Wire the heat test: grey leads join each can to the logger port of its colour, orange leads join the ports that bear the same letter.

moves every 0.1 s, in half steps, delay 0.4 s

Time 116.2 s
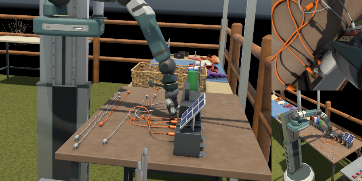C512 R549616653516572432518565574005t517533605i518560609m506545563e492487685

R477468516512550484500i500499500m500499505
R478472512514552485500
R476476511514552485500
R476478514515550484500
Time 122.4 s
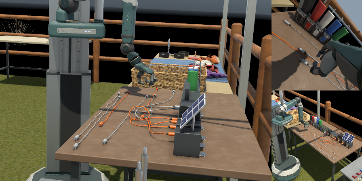C512 R521608786500600502597500475011t517528606i517566608m506543574e486468790

R499512499
R500506500
hold
R500500500
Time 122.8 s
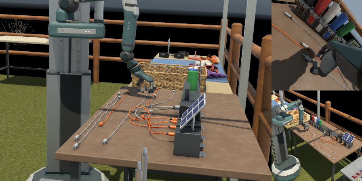C512 R521618785501600502597500475011t517528606i517566608m506543574e489477789

hold
hold
R500506506503502500500
R502514510
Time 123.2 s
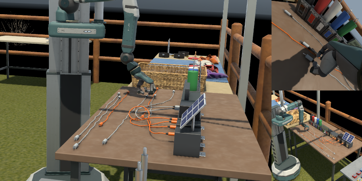C512 R521620785501600502597500475011t517528606i517566608m506543574e489479789

R502518510
R502518510
R502516510500498500500
R502514507
R500508503500500500500
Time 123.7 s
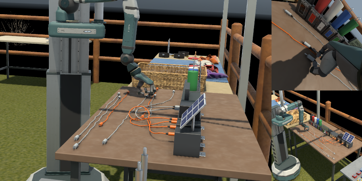C512 R522622787501600503597500474011t517528606i517566608m506543574e489481789

hold
hold
hold
R500502500t500505500i500495500
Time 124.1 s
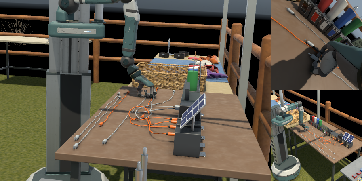C512 R522625788501600503597500475011t517528606i517565607m506543574e490484790

R500504500
hold
Ri500495500
R497504500t500501500
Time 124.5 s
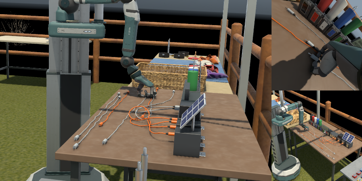C512 R522625788501600503597500475011t517529606i517565608m506543574e490484790

Rt500498500i500495500
Rt500497500i500495500
Rt501508496i501492496m500500499
R497500500t502518491i503485491m500500497
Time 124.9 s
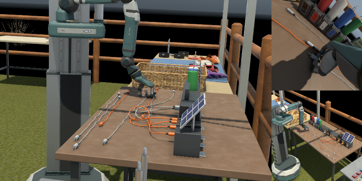C512 R522625788501600503597500475004t517533606i518561608m506543574e490484790

R497492500t503525485i504480485
R497476500501504501500t503522486m500500497
R501462499506508503500i504480486m500500497
R507456490516522507500m500500497
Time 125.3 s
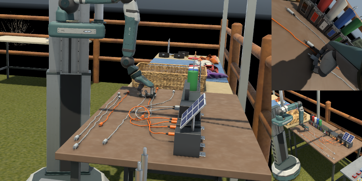C512 R522625788501600503597500475001t518534606i519557607m506543573e490485790

R511458483526538510500m500500497
R515464475529546510500
R516472474527548512500m500500497
R516478474527548512500
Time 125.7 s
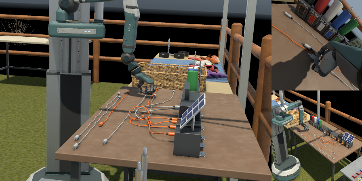C512 R522619788499600507595503470000t517537605i519557607m506544569e489480790

R516480471524548512500m500500497
R516482471524548512500
R516486471522548512500
R516486471522550512500m500501499
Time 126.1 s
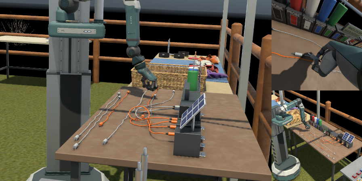C512 R525612784497596529579520442000t517537605i519557607m506544566e486471788

R516488471520550513500
R517490470519550512500
R519490468517550514500
R522492468516550515500
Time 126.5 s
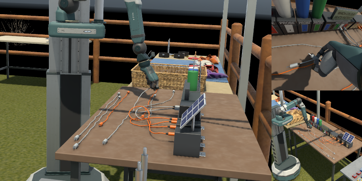C512 R529608779503589545551538423000t517537605i519557607m506544563e484468784

R523496469515548514500
R520500472510540510500
R522508477506528505500
R541532467503514503500
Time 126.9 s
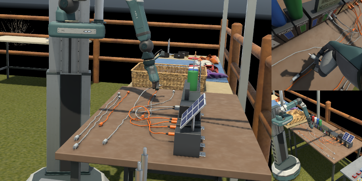C512 R534606773513583554514553416000t517537605i519557607m506545563e483468781

R562556460501506501500
R568558465
R563542477
R545522487499498499500
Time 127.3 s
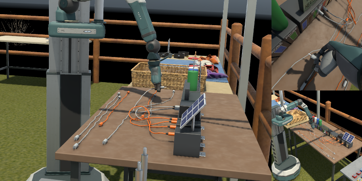C512 R540607767523580555489558420000t517537605i519557607m506545563e484472779

R528510493
R517504497
R508502500
hold
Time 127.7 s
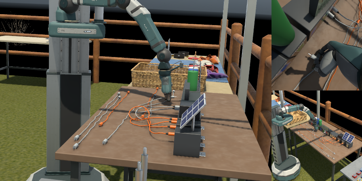C512 R554617761522580555487559420000t517537605i519557607m506545563e487491777

R500500500
hold
hold
R507496498503502511500
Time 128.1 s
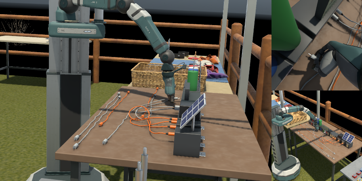C512 R557619760522580555488559420000t517537605i519557607m506545563e488496777

R511490497508502521500
R510492498506502517500
R507498498
R507500498
R508500500500502497500
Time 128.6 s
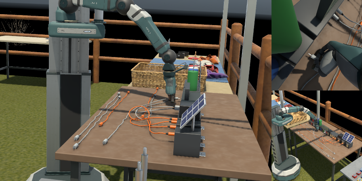C512 R558618760519580557484560421000t517537605i519557607m506545563e488498777

R511500500498504496500
R510500498497504494500
hold
R504498498
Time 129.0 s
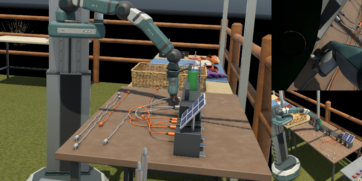C512 R560617759515580558480560423000t517537605i519557607m506545563e488505777

hold
hold
R503498500499500499500
R507496498498502496500
